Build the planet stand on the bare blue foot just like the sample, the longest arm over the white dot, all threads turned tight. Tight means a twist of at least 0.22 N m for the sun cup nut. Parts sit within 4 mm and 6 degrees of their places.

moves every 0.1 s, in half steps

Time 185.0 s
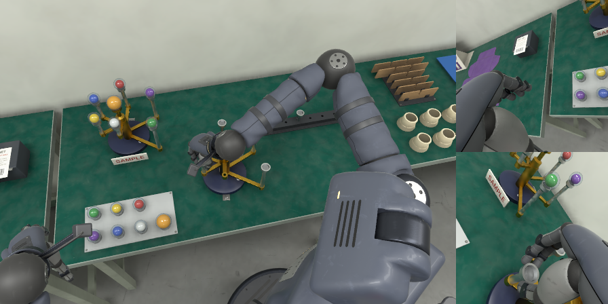C557 R481709375500600500433500575023t515526624i524563625m506565625r490543556l478541551e564639398 L410671297500600500567500426096t515512623i521394624m504394625r487393622l472396602e432671215

R502500499t500497500i500503500m500503500
Rt500496500i500504500m500504500
Rt500494500i500509500m500507500r500498504l500499504
Rt500496500m500505500l500499503
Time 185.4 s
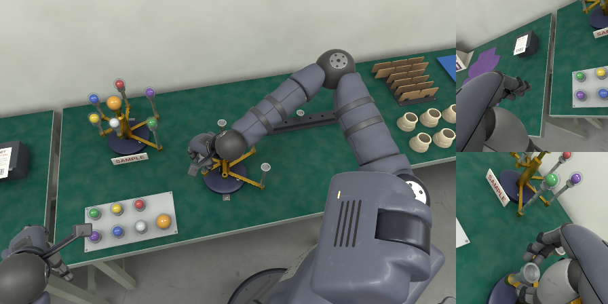C557 R481709374500600500433500575034t515521624i524570625m506572625r490542558l478541553e564639398 L410671297500600500567500426096t515512623i521394624m504394625r487393622l472396602e432671215

Ri499505500r500498507l501498505
Rr500499504l500500503
Rt501500500r500500504l500500503
Rr500500502l500500502
Rr500500502
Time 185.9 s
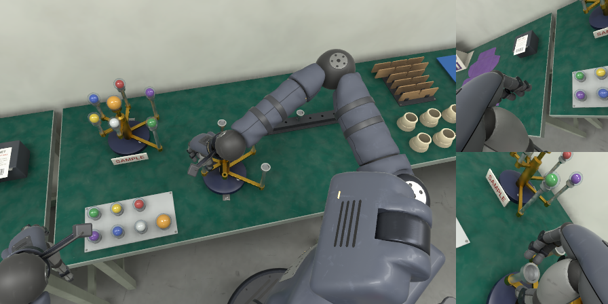C557 R481709374500600499433500575038t515520624i523573625m506573625r490541563l478540557e564639398 L410671297500600500567500426096t515512623i521394624m504394625r487393622l472396602e432671215

Rr500500502l500500501
Rl500500501
R501496502r500499501
R504474503
R511450508l501499501
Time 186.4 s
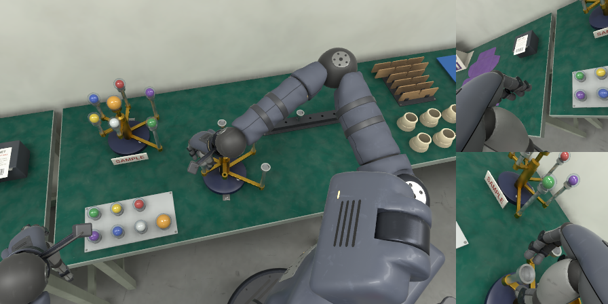C557 R482705375500600500433500574037t515520624i523573625m506573625r490540566l478540559e565638398 L410671297500600500567500426096t515512623i521394624m504394625r487393622l472396602e432671215

R537440528502494499500e560470507
R564444550500488500500e600480516
R586458566500480500500e634500519
R598474576500474500500e649520513
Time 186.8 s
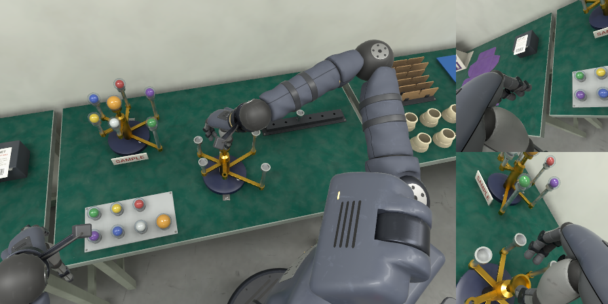C557 R494695385500600500427500568037t515520624i523573625m506573625r490540566l479539560e586635401 L410671297500600500567500426096t515512623i521394624m504394625r487393622l472396602e432671214

R600490576500472500500e652536502
R599502577500472500500e643546489
R599512577499472498500e633552479
R598520576499472498500e619554470
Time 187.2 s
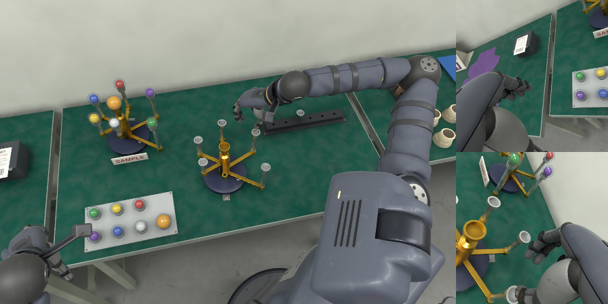C557 R519695404500600500413500549037t515520624i523573625m506573625r490540566l479539560e618644399 L410671297500600500567500426096t515512623i521394624m504394625r487393622l472396602e432671214

R598528576500472500500
R596532577500472500500
R595538575502472499500
R594546573502472499500
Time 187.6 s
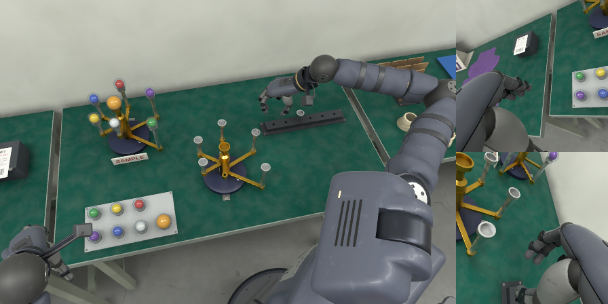C557 R540703420500600499405500530037t515520624i523573625m506573625r490540566l479539560e638656391 L410671297500600500567500426096t515512623i521394624m504394625r487393622l472396602e432670214

R591552572502472499500
R588556569502472499500
R584562567502474499500
R577566562502478499500
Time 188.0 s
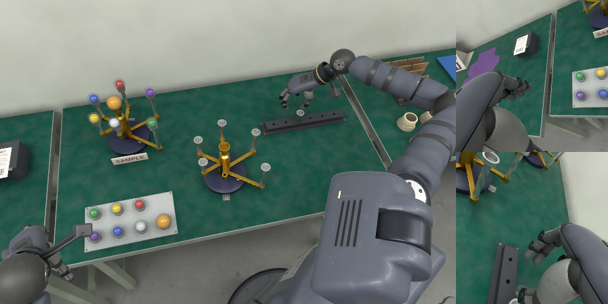C557 R560716436500600500401500511037t515520624i523573625m506573625r490540566l479539560e644661386 L410671297500600500567500426096t515512623i521394624m504394625r487393622l472396602e432670214

R557560545502486499500
R534546527
R515524512
R504508503
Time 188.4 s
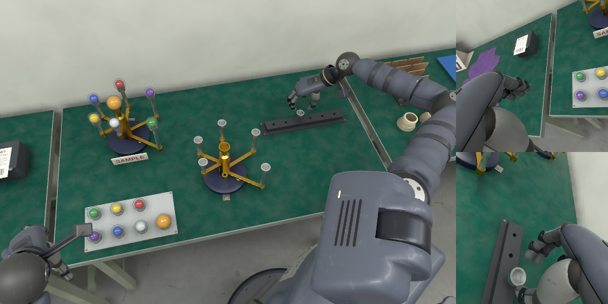C557 R566725441500600500400500506037t515520624i523573625m506573625r490540566l479539560e644662386 L410671297500600500567500426096t515512623i521394624m504394625r487393622l472396602e432670214

R500500500
hold
hold
R500516500500498500500
R499532498t500504500i500496500m500495500
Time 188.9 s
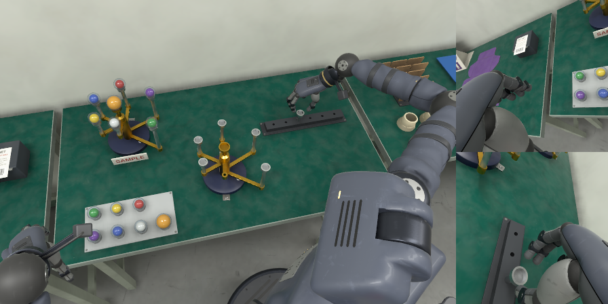C557 R566727441500600500400500506037t515521624i523573625m506573625r490540566l479539560e643662387 L410671297500600500567500426096t515512623i521394624m504394625r487393622l472396602e432670214

R500536500t500505500i500495500
R500528500t500505500i500495500m500495500
R500516500t500504500i500495500m500495500
Rt500504500i500495500m500495500
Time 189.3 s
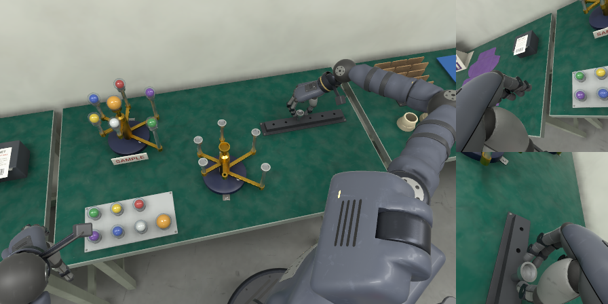C557 R566732441500600500400500506025t515526624i524566626m506566626r490540566l479539560e642662388 L410671297500600500567500426096t515512623i521394624m504394625r487393622l472396602e432670214

Rt500504500i500495500m500494500
Rt499500500i500499500m500494500
Rt500505499i500498499m500498499
Rt501514496i499494498m500496497r500501498l500501498
